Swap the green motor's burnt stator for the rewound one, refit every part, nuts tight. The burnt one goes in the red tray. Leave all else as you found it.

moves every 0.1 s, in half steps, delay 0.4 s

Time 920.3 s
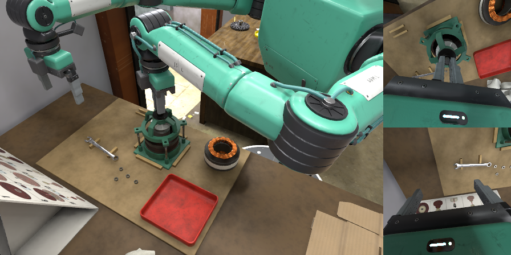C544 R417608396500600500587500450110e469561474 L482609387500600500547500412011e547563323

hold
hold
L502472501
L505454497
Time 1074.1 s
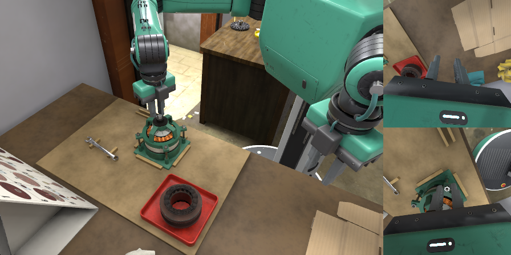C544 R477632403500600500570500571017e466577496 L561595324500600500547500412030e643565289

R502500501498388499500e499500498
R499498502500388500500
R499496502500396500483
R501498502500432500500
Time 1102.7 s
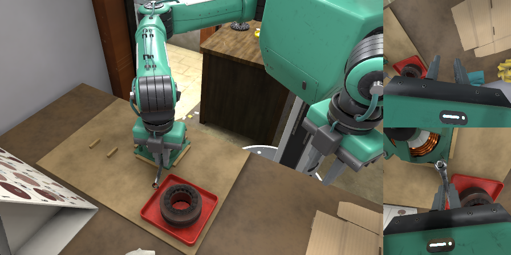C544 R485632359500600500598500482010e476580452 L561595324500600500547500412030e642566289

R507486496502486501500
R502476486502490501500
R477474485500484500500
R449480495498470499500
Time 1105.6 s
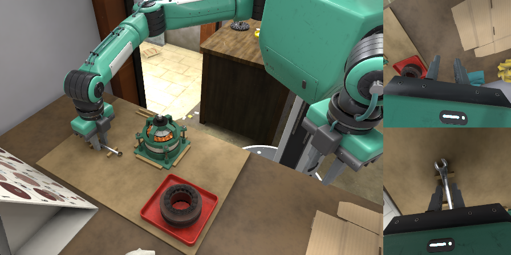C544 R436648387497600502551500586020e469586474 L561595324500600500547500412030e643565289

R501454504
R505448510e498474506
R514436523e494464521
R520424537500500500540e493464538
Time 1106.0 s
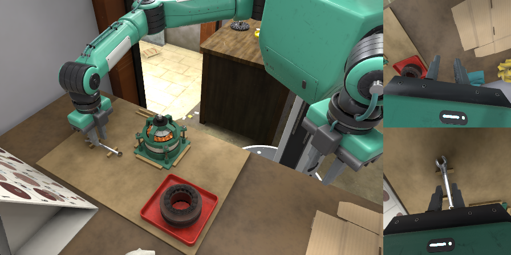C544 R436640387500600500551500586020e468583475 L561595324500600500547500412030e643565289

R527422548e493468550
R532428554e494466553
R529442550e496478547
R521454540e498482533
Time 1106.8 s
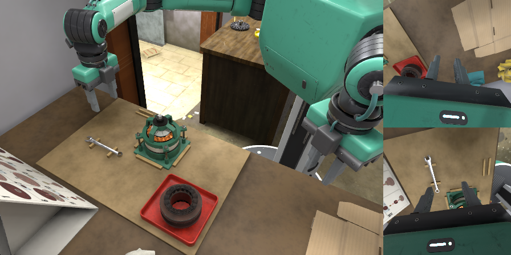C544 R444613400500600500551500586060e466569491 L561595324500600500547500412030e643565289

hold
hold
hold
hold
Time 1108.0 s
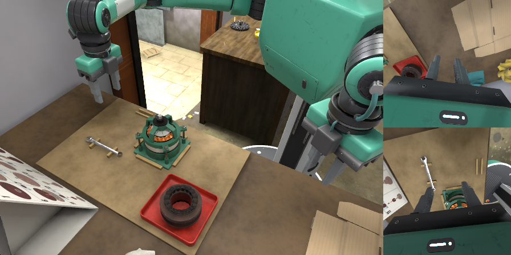C544 R445612402500600500551500586060e466570492 L561595324500600500547500412030e643565289

hold
hold
hold
hold
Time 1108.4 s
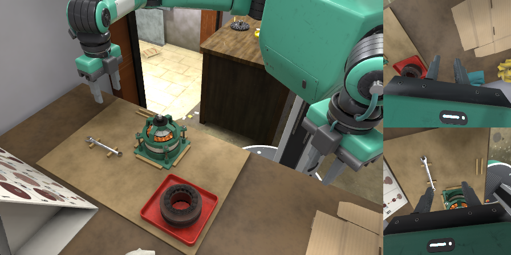C544 R445612402500600500551500586060e466570492 L561595324500600500547500412030e643565289

done
